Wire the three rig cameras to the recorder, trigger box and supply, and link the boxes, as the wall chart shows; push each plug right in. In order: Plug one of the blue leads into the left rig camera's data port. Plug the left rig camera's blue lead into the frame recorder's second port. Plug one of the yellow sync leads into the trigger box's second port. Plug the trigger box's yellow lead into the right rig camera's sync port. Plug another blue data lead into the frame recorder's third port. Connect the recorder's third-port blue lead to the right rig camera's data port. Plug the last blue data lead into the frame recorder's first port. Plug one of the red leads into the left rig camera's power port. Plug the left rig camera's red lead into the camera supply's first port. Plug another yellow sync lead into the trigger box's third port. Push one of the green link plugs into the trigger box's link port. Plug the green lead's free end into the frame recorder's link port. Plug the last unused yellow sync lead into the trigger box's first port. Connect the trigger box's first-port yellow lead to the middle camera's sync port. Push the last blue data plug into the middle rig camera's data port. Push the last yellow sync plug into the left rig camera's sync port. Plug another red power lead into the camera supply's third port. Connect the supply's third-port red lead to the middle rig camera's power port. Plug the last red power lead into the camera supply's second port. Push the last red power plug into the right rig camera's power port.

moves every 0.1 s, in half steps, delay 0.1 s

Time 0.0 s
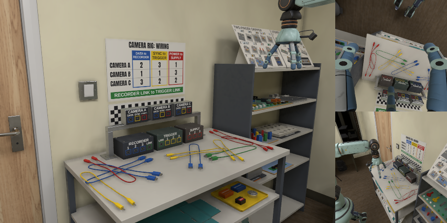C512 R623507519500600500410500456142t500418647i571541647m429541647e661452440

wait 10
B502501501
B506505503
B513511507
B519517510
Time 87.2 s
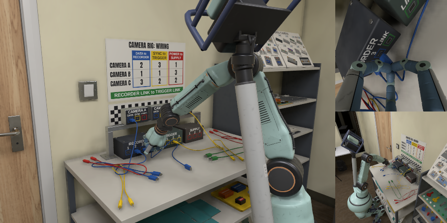C512 R477605528460578548556563446001t500493630i508504633m491504632e567506466

R496506500
R495506502
R494504503
R495502504
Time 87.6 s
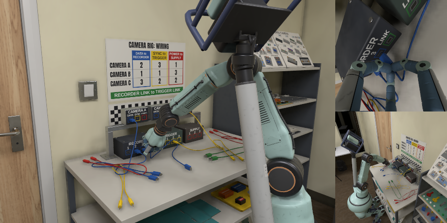C512 R476606528460578548556563446001t500493630i508504633m491504632e566507466

R494500506
R495498509
hold
hold
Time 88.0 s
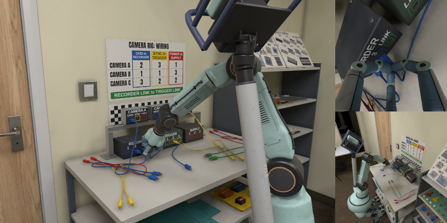C512 R476606528460578548556562446001t500493630i508505633m491505632e565507466

hold
R494504506t500503499i491495494m509495494
R493504508i491494493m510495493
R492504509i490494493
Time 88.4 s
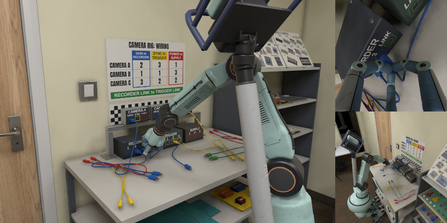C512 R475606528460578548556562446001t500494630i508505633m491505632e565507466

R490502510m510494493
R488500514
R487500515
R488502514
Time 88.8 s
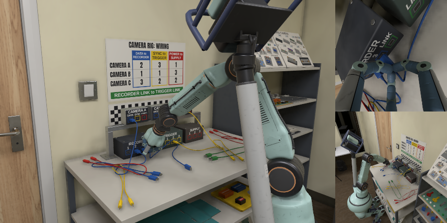C512 R475606529460578548556562446001t500495630i508506633m491506633e565508467

hold
hold
R495502504
R500502500
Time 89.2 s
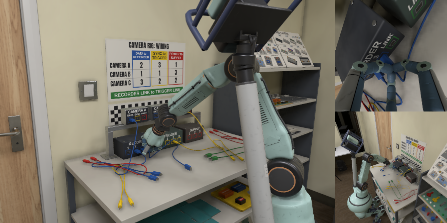C512 R474606530460578548556562446001t500495629i508506633m491506633e564508467

R501502498
R502502497
R505500496t500500499i494496495m506497495
Rt500494502i501501498m500501498
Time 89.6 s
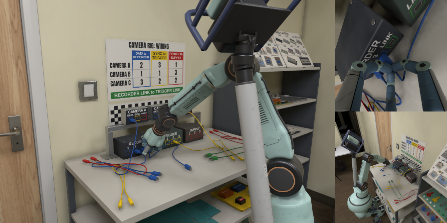C512 R475606529460578549556563446001t500493630i508504633m491504633e565508467

R505498496t500491502i506504499m495505499
R506496494t500491502i507505500m494506500
R507488492m494505501
R505480491m495503501
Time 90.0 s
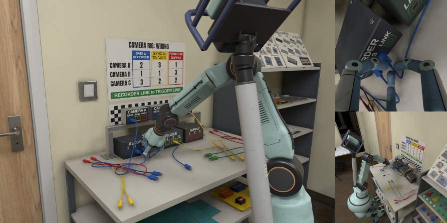C512 R476606528460578548556563446015t500484632i513508632m487508632e566507466

R505474491
R507472492m500499500
R505482496
R501494498m502499500
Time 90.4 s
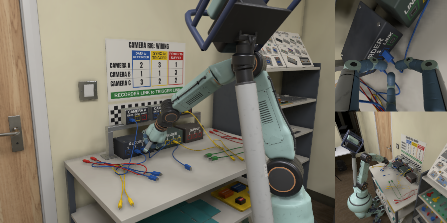C512 R477601526460578549556563446020t500483632i515509633m483510633e569505464

hold
hold
R506488494
R511476488500504500500
R519468483496516495500
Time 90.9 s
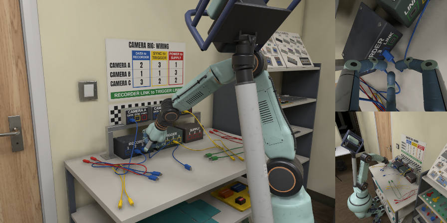C512 R477599526460578548556563446019t500483632i515509633m485509633e571505463

R525468480489528491500
R531476481482542487500
R535484483477552484500
R535488483471556481500
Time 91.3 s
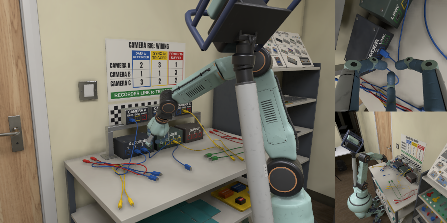C512 R482593522471582549549557434019t500483632i515509633m485509633e574503461

R535488483470556480500
R538488482468556480500
R538492482466554479500
R538500485463552479500
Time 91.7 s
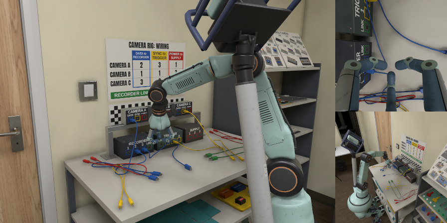C512 R491590518500593537522536409019t500483632i515509633m485509633e568506464

R538506485459550479500
R540512486457548478500
R541518484456546480500
R544520483452542480500
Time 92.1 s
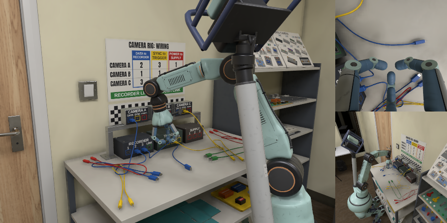C512 R501591513525597501485505401019t500483632i515509633m485509633e560510470

R542522487451536481500
R535528490461530484500
R526532491472520489500
R515528494483510493500
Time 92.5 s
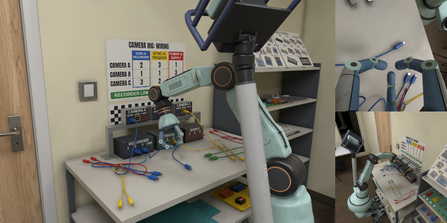C512 R510595508531587462458477412019t500483632i515509633m485509633e556516479

R505522498
R500512500
R500504500
hold
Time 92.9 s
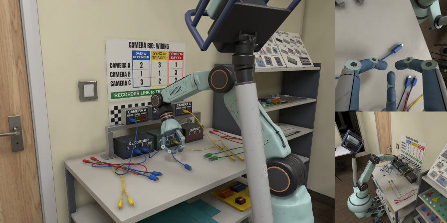C512 R512600507532583454453472416019t500483632i515509633m485509633e554519482

hold
R507504492509502508500
R514508483522502515500
R526512471536502522500
R530518464545502530500
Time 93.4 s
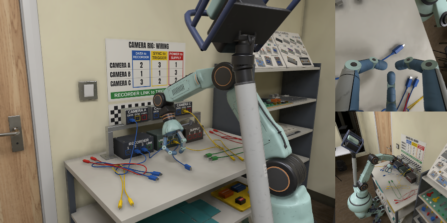C512 R513601506527588461454476415019t500483632i515509633m485509633e558514478

R529522466546500533500
R524526474541500530500
R511526488526500519500
R502524497513500510500
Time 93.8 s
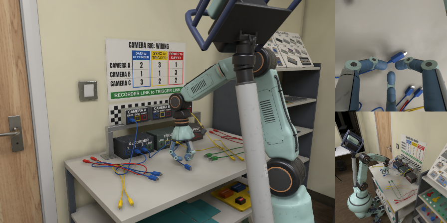C512 R519607500506599491456495410019t500483632i515509633m485509633e578502461

R500518500506500506500
R503510502
R507506504i500500501
R508504507
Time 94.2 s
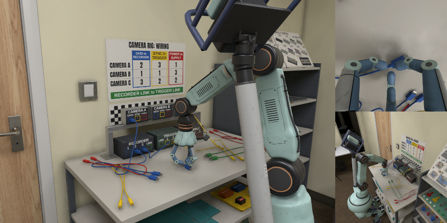C512 R519610500501600497456498410018t500483632i514509631m485509633e580502459

R509502508
R509502508499500497500
R508496507496500495500i503500503
R502486505489500491500i503500503
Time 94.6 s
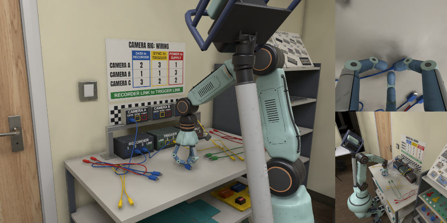C512 R521610501501600497456498410017t500483632i513508631m485509633e581502459

R492474509478500485500i501500501
R480468514469502478500
R468470523459502470500i499500499
R463474529453500466500
